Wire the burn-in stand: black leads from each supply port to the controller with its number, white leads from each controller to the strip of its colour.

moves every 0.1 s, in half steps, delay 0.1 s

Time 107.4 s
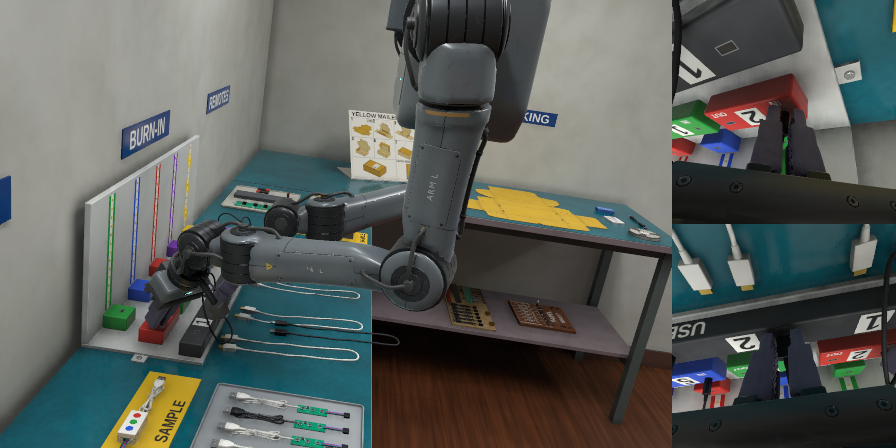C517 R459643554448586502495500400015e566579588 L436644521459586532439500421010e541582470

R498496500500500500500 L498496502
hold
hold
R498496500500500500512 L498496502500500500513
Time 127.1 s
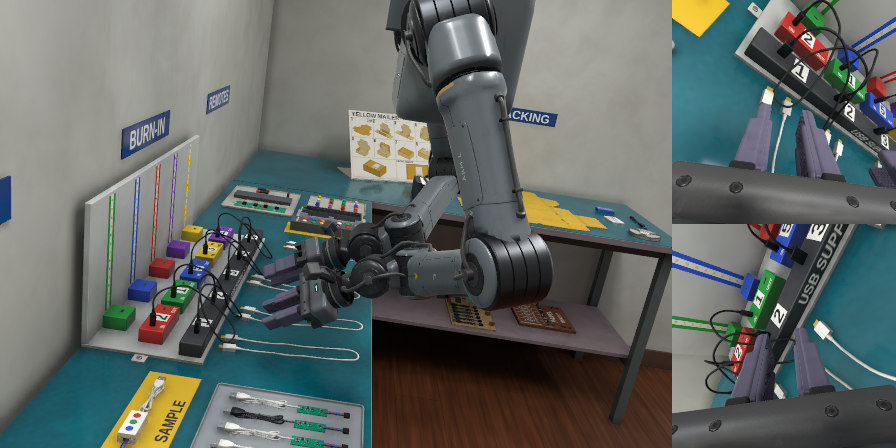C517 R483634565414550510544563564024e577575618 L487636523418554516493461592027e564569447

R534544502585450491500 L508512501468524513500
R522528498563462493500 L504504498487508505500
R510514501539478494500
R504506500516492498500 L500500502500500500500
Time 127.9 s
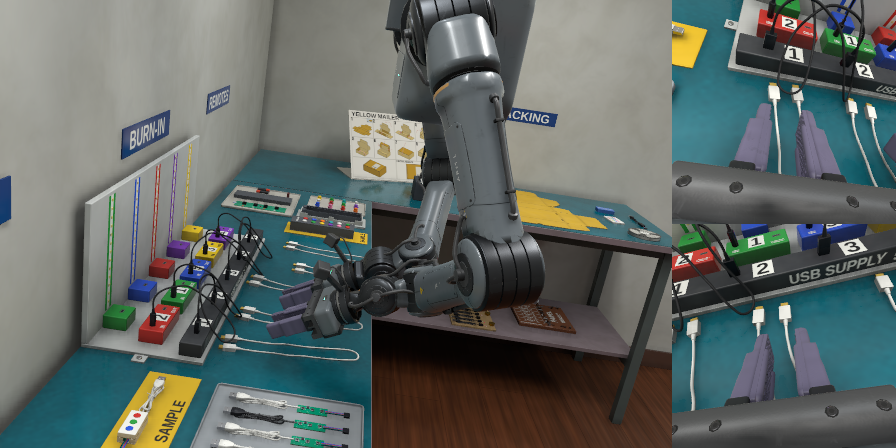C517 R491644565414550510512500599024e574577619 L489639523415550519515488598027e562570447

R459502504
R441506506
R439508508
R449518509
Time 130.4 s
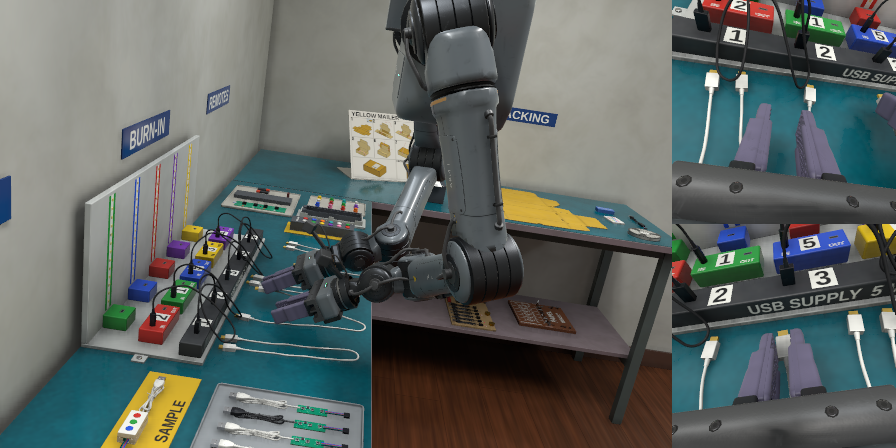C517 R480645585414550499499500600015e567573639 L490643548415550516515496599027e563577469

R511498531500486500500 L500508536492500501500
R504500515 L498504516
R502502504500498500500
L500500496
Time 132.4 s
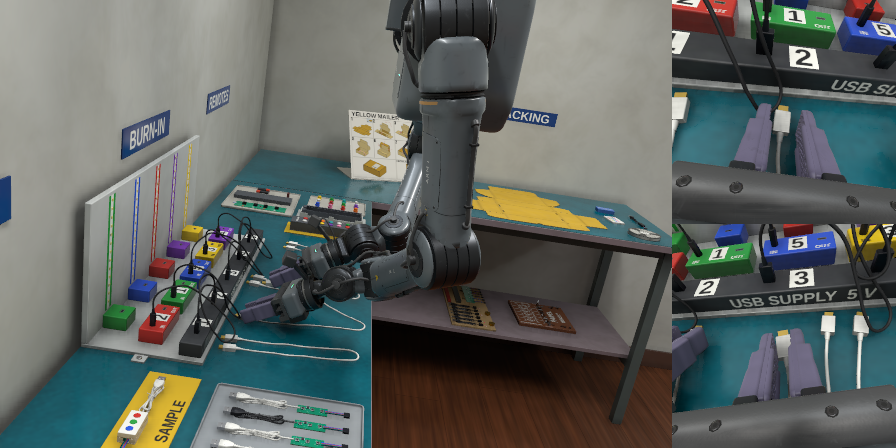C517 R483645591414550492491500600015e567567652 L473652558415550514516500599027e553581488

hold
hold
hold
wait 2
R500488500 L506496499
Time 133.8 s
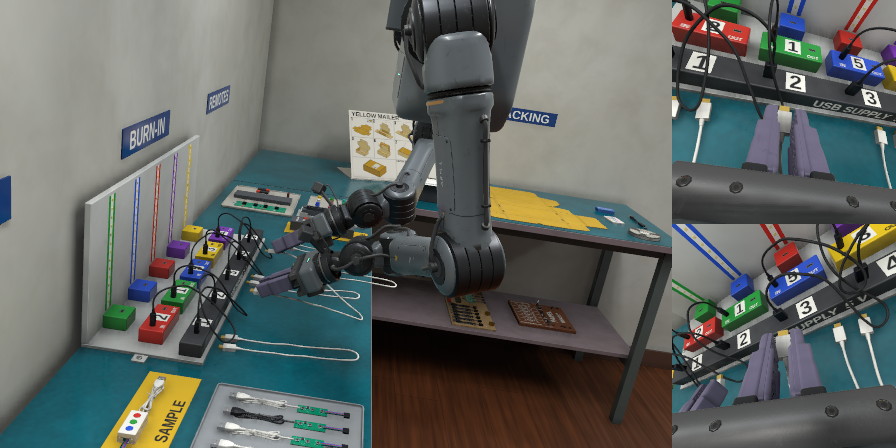C517 R481624591416553493518540590015e570561659 L480634556415551514507484599015e560579479

R447474504437548483500 L489444489584450489500
R439484504437548483500 L475450485588448487500
R435492505437550483500 L464460482588448487500
R435494505439552484500 L454470481588448487500
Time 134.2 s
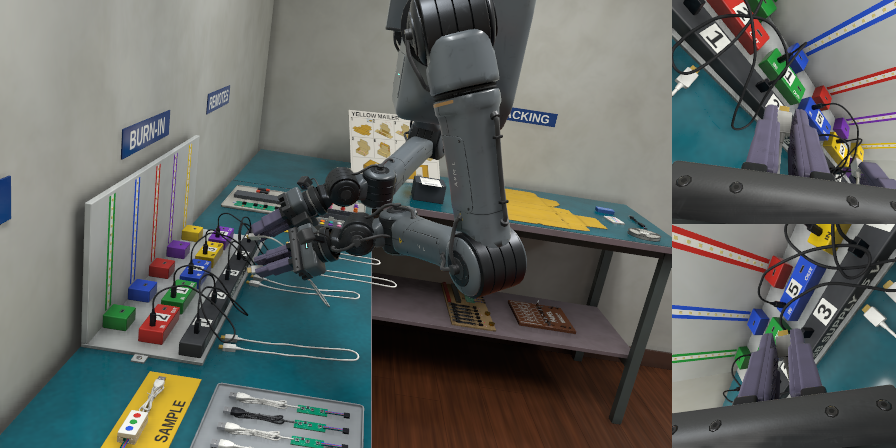C517 R469619592421561495551571548015e567563658 L476623554414550514470431566015e566577478

R437496505441554484500 L448480480588448487500
R437496505441556484500 L446490480590450487500
R437496505441556484500 L446494482590450487500
R435494505443558486500 L446494482590448485500
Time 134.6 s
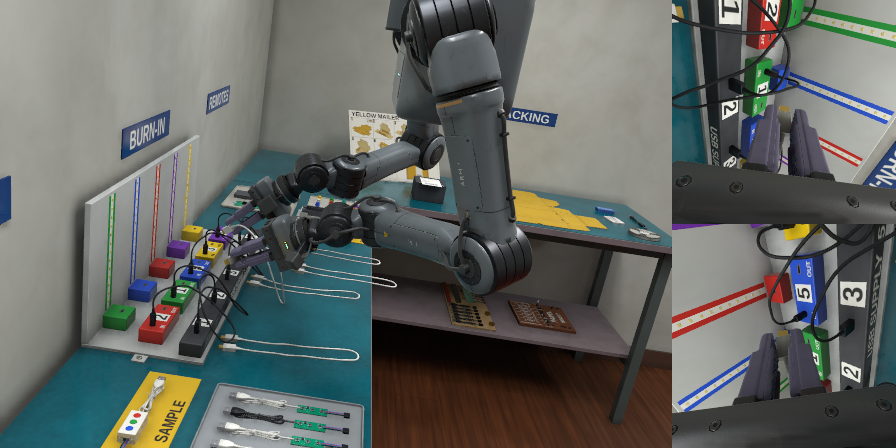C517 R455618594427568498568572488015e562568652 L464619549414550514449414493015e569577480

R437494505445560486500 L444494482590448485500
R437496503447560486500 L444496480588448485500
R437498503447562486500 L446498480586448485500
R437504505449564487500 L448506480581444476500
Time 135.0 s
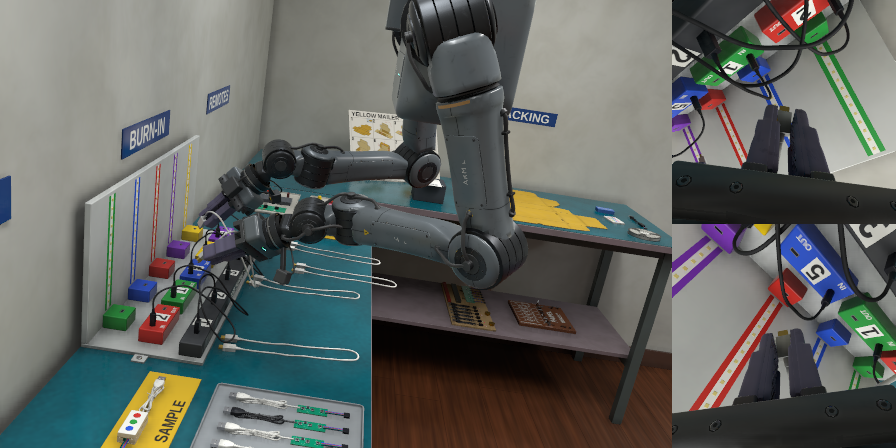C517 R440617595434575500555548432015e558576637 L452618545415550514459450424015e569577487

R439512506451564489500 L450516481572444465500
R445526506455564489500 L455530485548456461500e448510553
R455540505459560488500 L463542488522472460500e423518520
R468550501471548489500 L475550487506482460500e418516511
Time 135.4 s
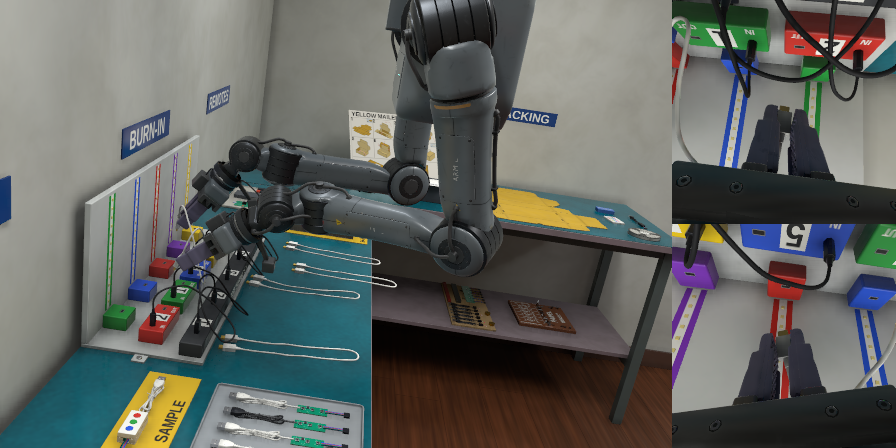C517 R428622596442582501516513402015e550582612 L441623542426566509486498401015e563577500

R480556502483532490500 L485554494500488462500e423512508
R489558505491516493500 L492554497497492468500e431510503
R492552501496504496500 L494548497497494474500e449504507
R496536500 L498534496
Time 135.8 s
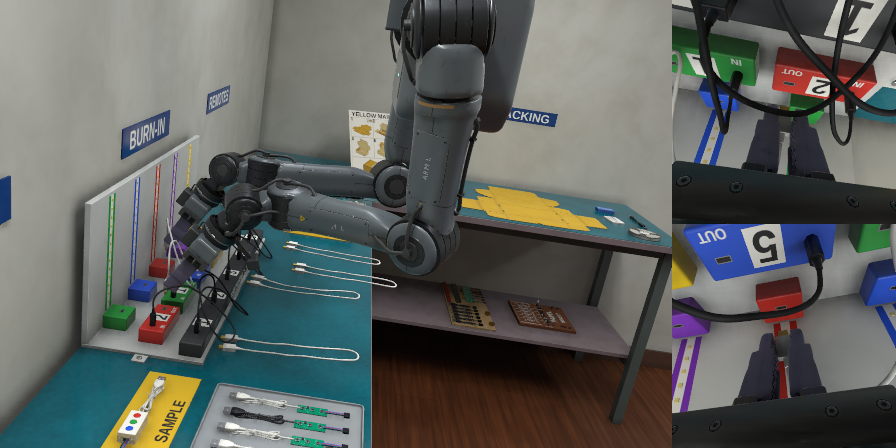C517 R423634597448585502495500400015e542582601 L438635540445584503495500400015e547580501

R498520502 L498520500500500496500
R502510502
R500504500 L500502500
hold
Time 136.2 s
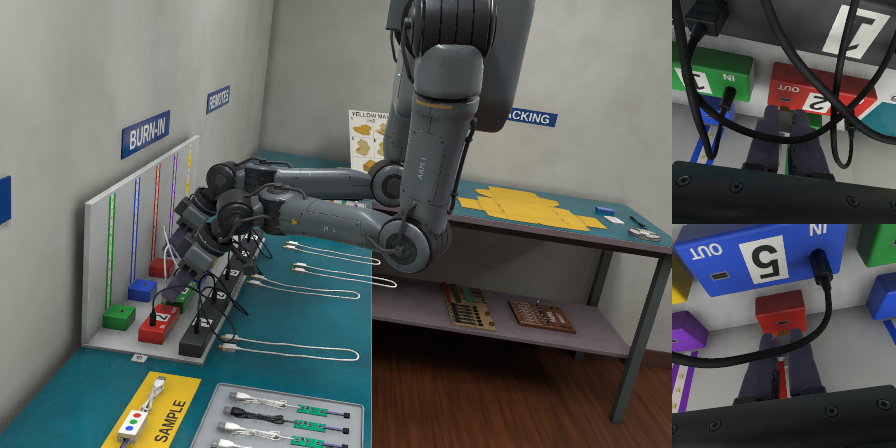C517 R423638597448586502496500400015e541582600 L437639540449586502496500400015e543580502

hold
R500506500 L502506500
R502512500 L502512500
R502512498 L502512500
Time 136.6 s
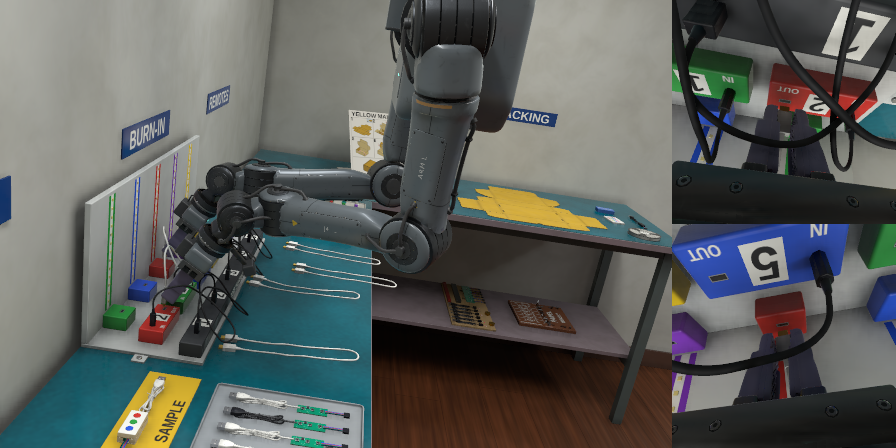C517 R423640597449586502496500400015e540582600 L438640540449586502495500400015e544580502

R500512498500502498500 L500510500500500498500
R502514500 L502512498
R504516500500500498500 L504516498500500498500
R510526501500500496500 L508526497498500496500
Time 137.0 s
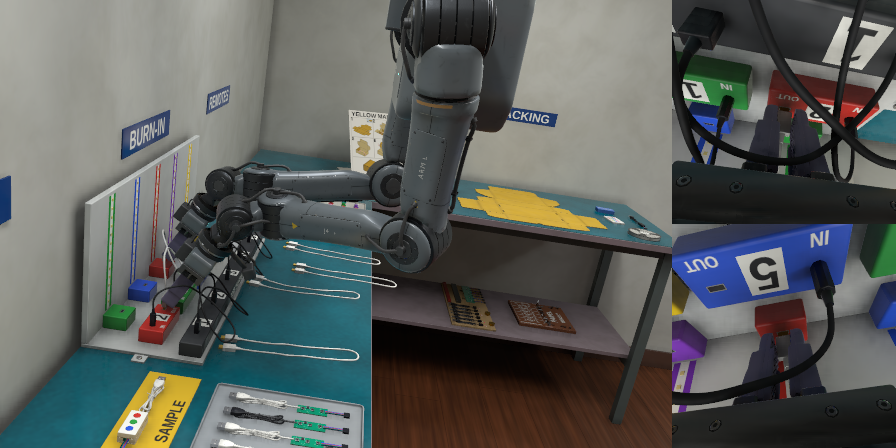C517 R423641597449586502495500400015e540582599 L438642540449586503495500400015e544580503

R514536501501500494500 L512534497499500494500e495504491
R514534501 L513528495e495504487
L513526495e495502493
R510518499 L508518497498500496500e491504493
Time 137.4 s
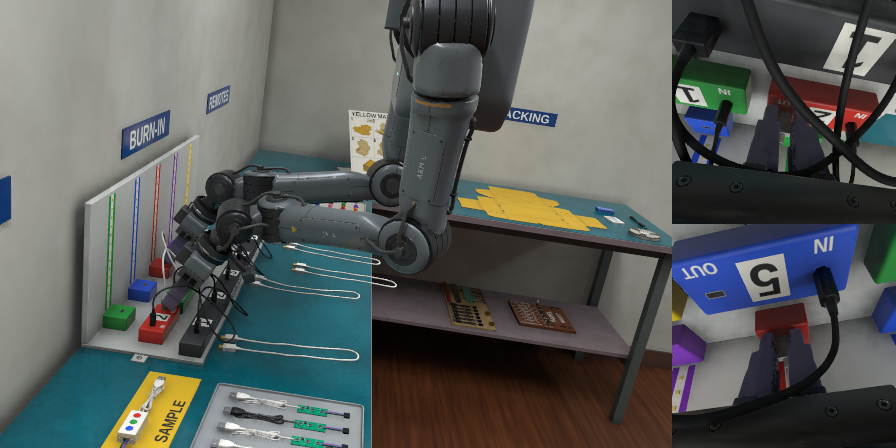C517 R423643597448586503495500400015e541582599 L438643540448586503496500400015e544580501

R504508498500500496500 L504510498e489504489
R502502500500500500500 L502504498498500498500
R498496500 L500498500500500500500
L498498500
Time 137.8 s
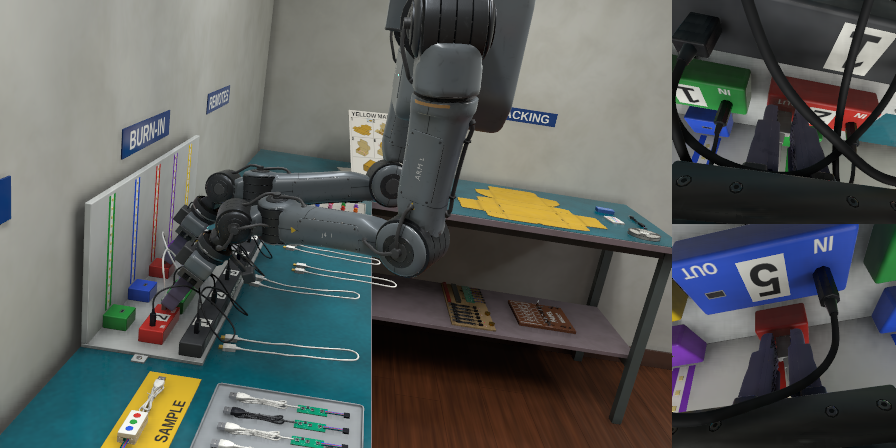C517 R423643597449586503495500400015e540582599 L438643540448586502496500400015e542581499

hold
hold
hold
hold
hold
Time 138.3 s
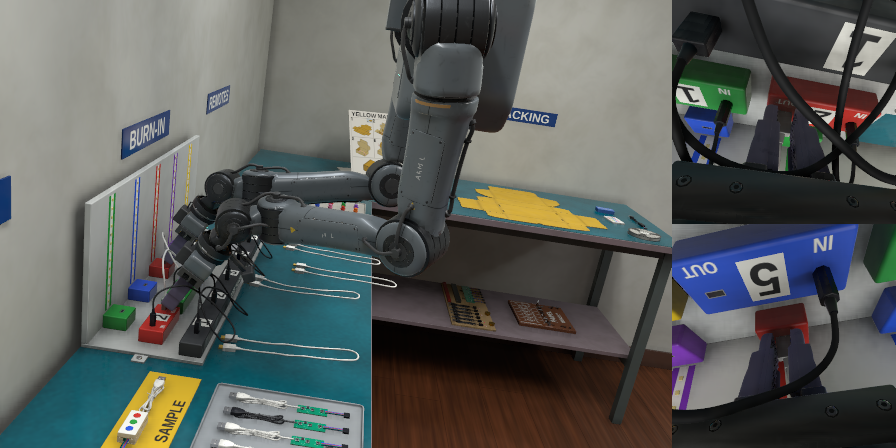C517 R423643597449586503495500400015e540582599 L438643540449586503496500400015e542581500

hold
hold
hold
hold
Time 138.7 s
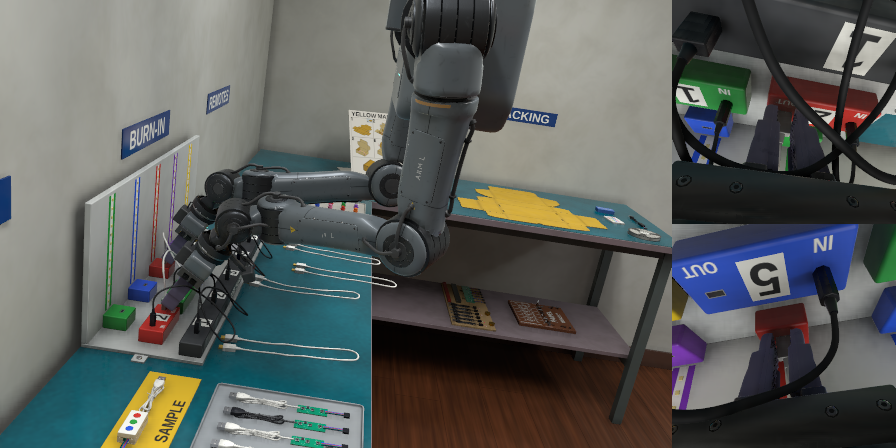C517 R423643597449586503495500400015e540582599 L438643540449586503496500400015e542581500

hold
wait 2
R498496500500500502512 L498498500500500502512
hold
hold
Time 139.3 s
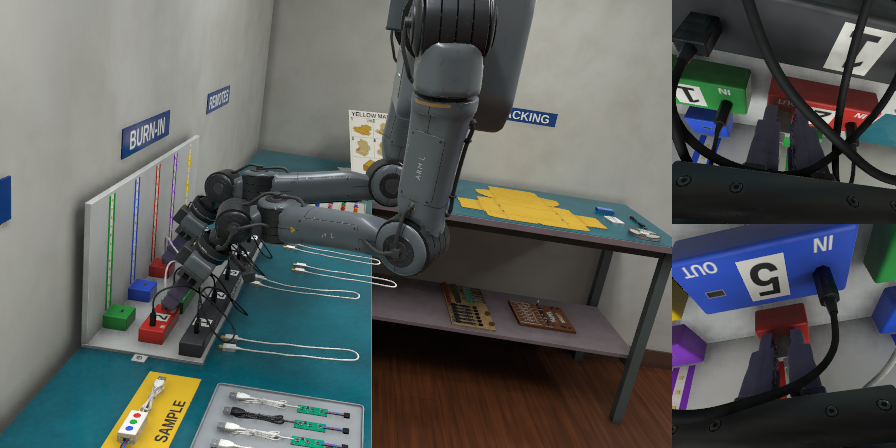C517 R423643597449586503495500400015e540582599 L438643540449586503496500400015e542581500

hold
R504500500 L502498498
R508486499 L508488499
R512466499500498502500 L510472499500500504500
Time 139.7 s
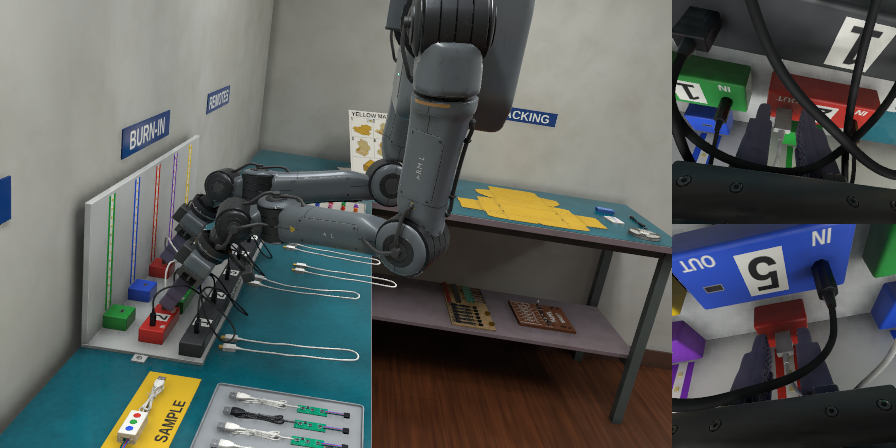C517 R422642597448586503495500400027e540582599 L437642540448585503496500400027e542581499

R520438500503490506500 L514450499496504520500
R530418499511480513500e552502526 L522432498488510537500
R545416493530454519500e566500563 L532426497465530545500
R556426482548430521500 L539430494441550546500
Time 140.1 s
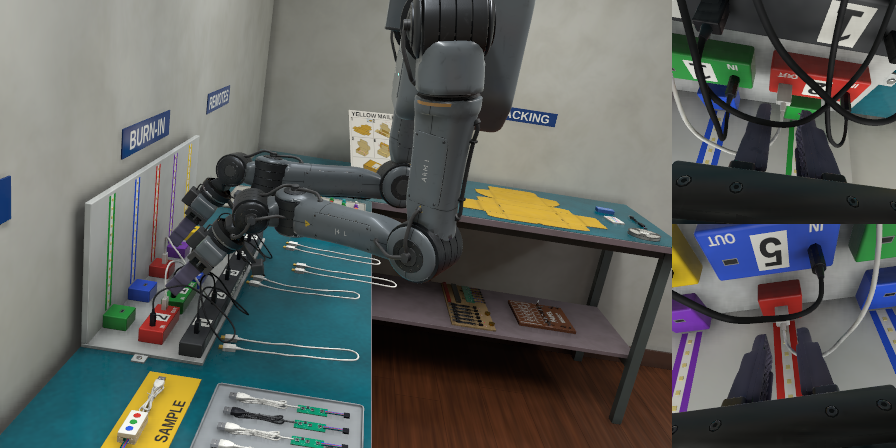C517 R427629596444583501503504400027e548582602 L440632540436577502492496400027e548581494

R572452467560418522500 L552444485423558542500
R583480455568416523500 L567462477412558535500
R592500449572418524500e530464614 L575486472408558518500
R592508451574420526500e526468579 L576506470405556504500
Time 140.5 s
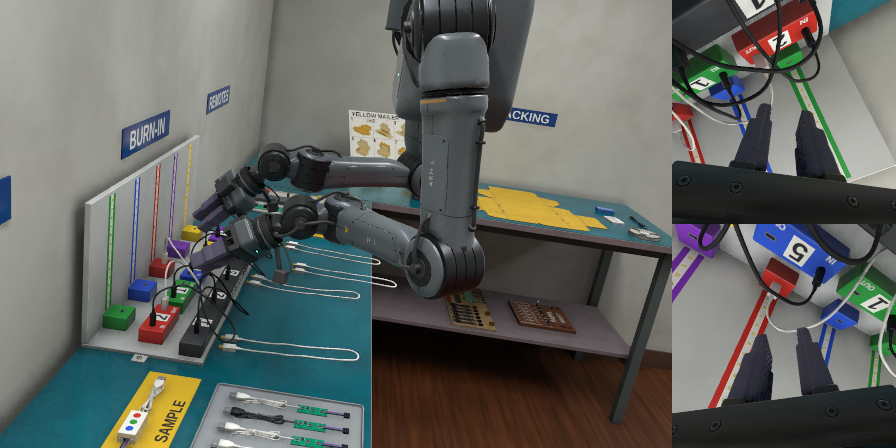C517 R442618590431572498551548429027e560578630 L452619537415553498464440428027e552581476

R588510451577424528500e525476551 L572520469403554500500
R587514453579428529500 L571530473406554498500e536484466
R587520455581432529500 L567540477406554496500e548482479
R589530459583436529500 L564550483406554496500e540486486
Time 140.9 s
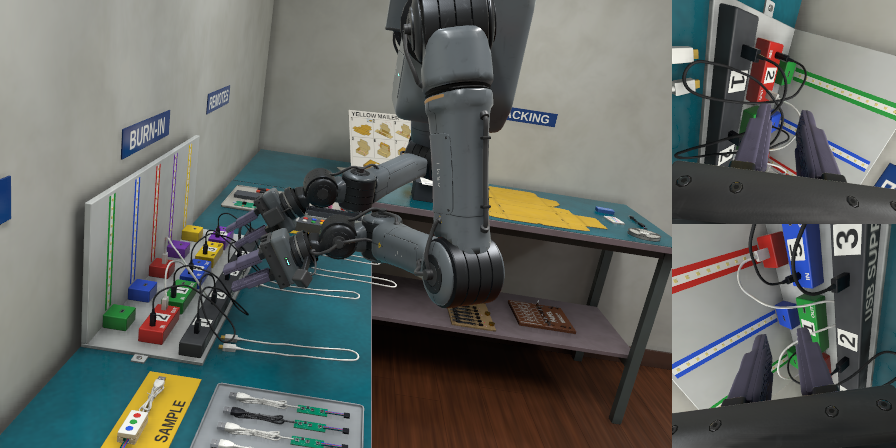C517 R462620578420559493559581504027e566572642 L468623530413550498450413504027e558578465

R582542464586440525500 L556558488406556498500
R575554472589444517500 L549562491406554498500e512496499
R567560477589446513500 L545562493406554498500e515498508
R558558484585450513500 L543556496410552496500
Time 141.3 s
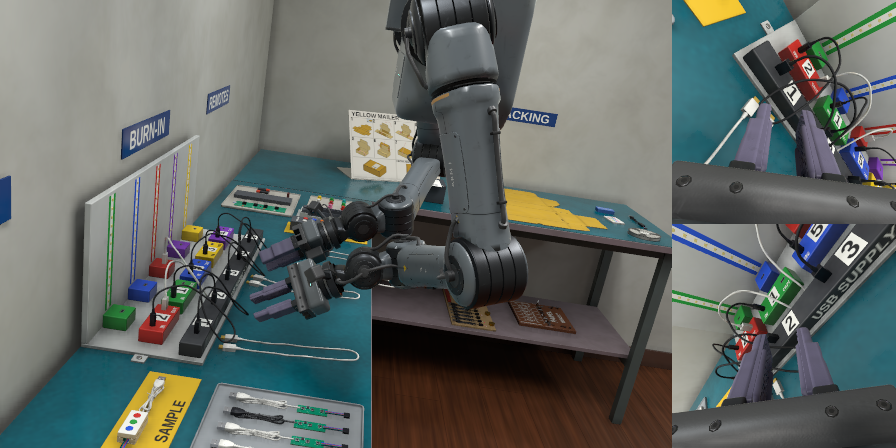C517 R480629570414550489526561575027e569571642 L481635527413550498467446577027e563576463

R541542488567460509500 L528540497428542496500
R523524492546472505500 L514522498452528497500
R508512499524486503500 L506510499476514499500
R502504500 L502504500
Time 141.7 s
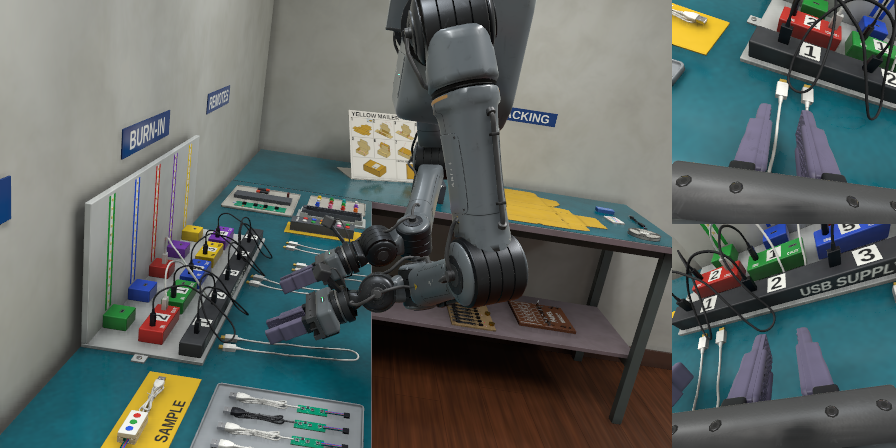C517 R490638567414550489496515599027e569573639 L488644526413550498496497600027e563576464

hold
hold
hold
hold
L476510499
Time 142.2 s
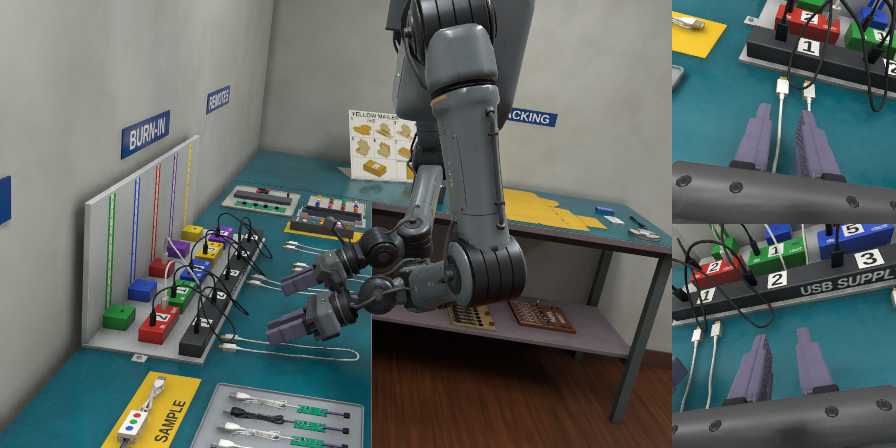C517 R490639567414550489494512599027e569573639 L488645526413550498498500600027e563576464

L452520497
L442524496
L446524496
L454518497
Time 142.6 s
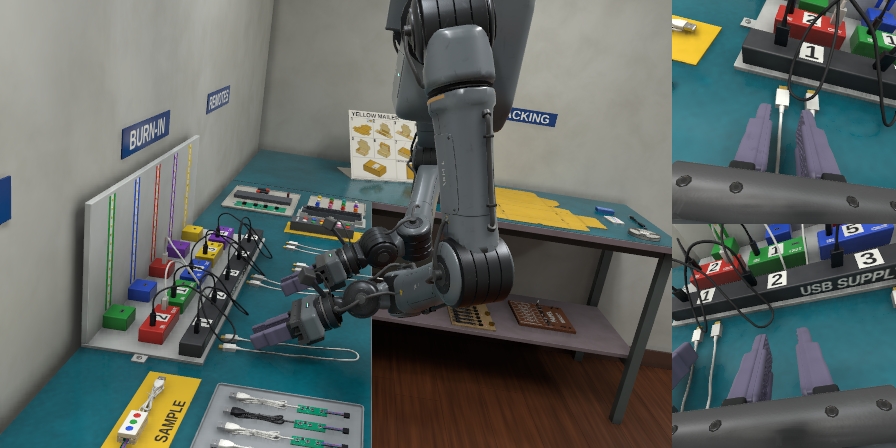C517 R490639567414550489494512599027e569573639 L480649525413549498498500600027e558578466

L460512496
L474510497
L484508498
hold
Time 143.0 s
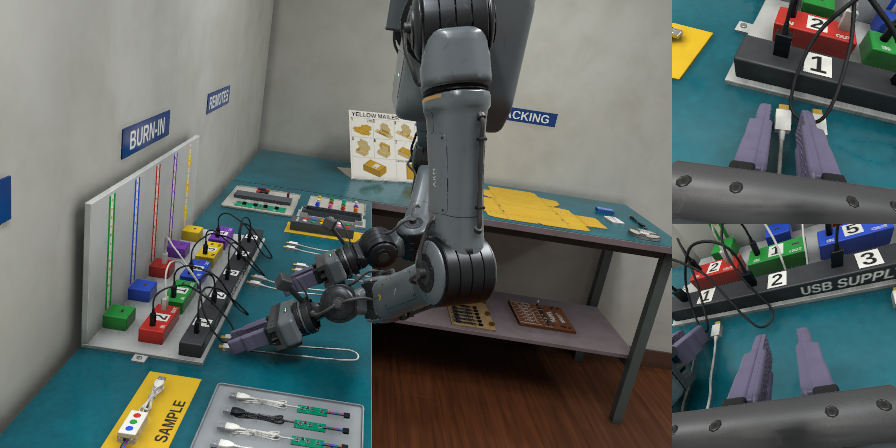C517 R490639567414550489494512599027e569573639 L471652525413550498497500600027e553579467

L496502500500500498473
hold
hold
hold
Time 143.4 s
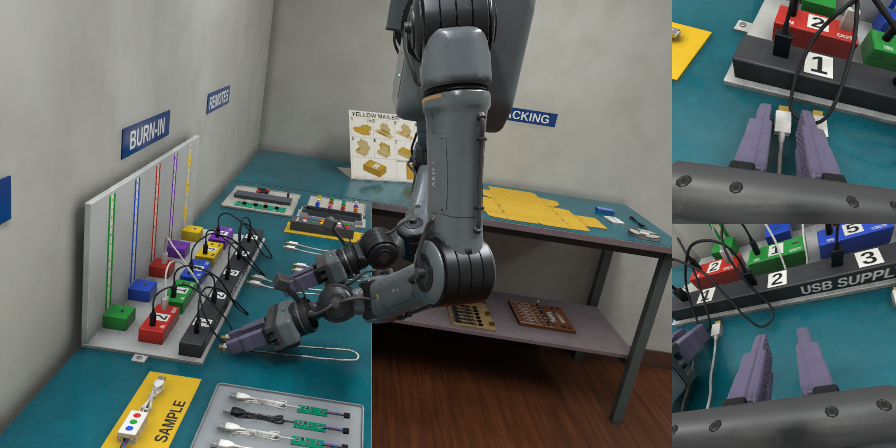C517 R491639567414550489494512599027e569573639 L471652525414550498497500600027e553579467

hold
hold
hold
hold
hold
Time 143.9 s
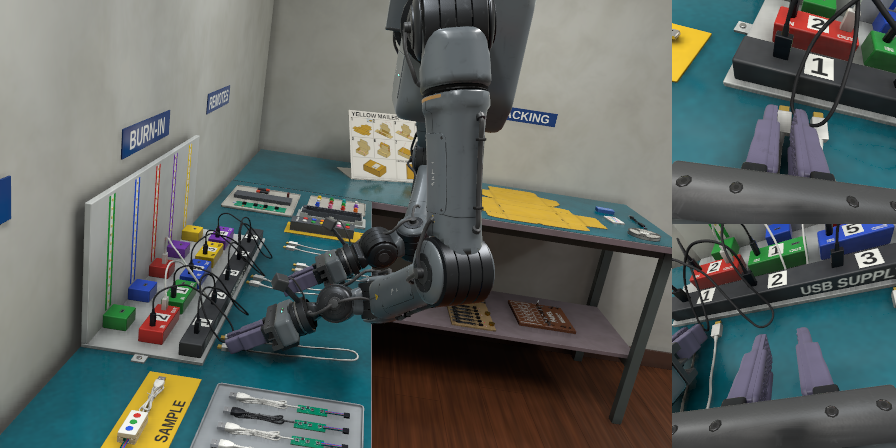C517 R490639567414550489494512599027e569573639 L470652525413550498497500600015e553579467

R498504482504500500500 L512488499
R498508458506498501500 L521474490500502500500
R498512421508498501500 L525470452498508500500
R497518397508500501500 L523474420500516502500
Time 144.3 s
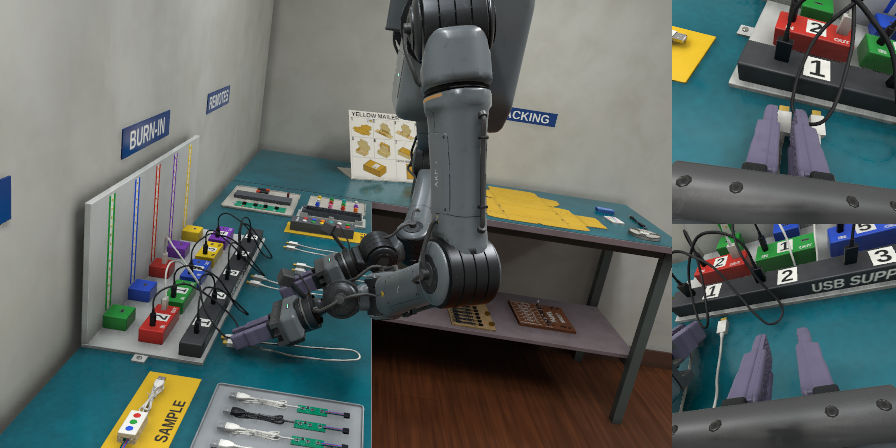C517 R490640561414550490493509599027e569574635 L473648523414550499499499600015e554578465

R494518389508500501500 L518482405500520502500
R496516403508498501500 L511488413500520500500
R497512435508498501500 L506494442500518500500
R498506464508500501500 L504500466500514500500
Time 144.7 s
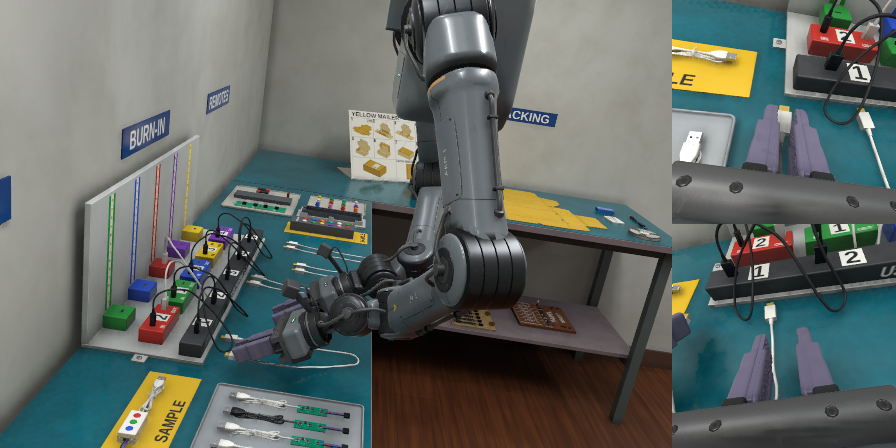C517 R489644539414550492493503600027e567579611 L476645504414550511513500599015e554568441

R499502486 L501500486
R500502496 L500500496500502500500
hold
hold
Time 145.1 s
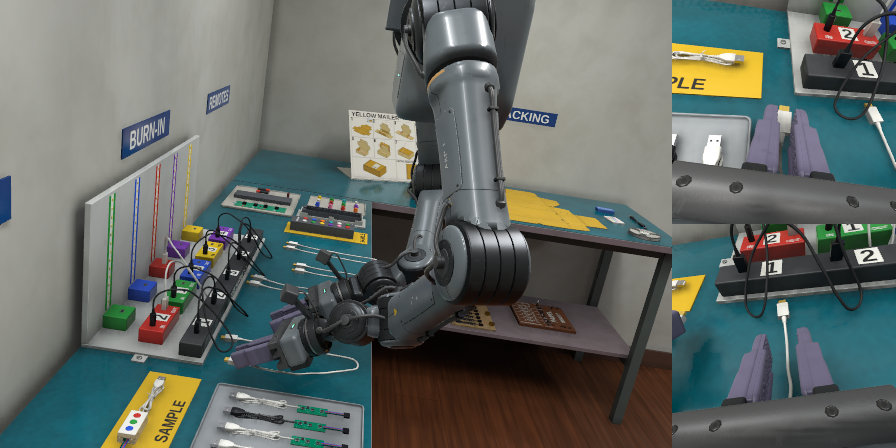C517 R489644536414550494493500600027e566579604 L477645501415550516518500598015e552564434

R472502497
R444504494
R430506493
R436512495
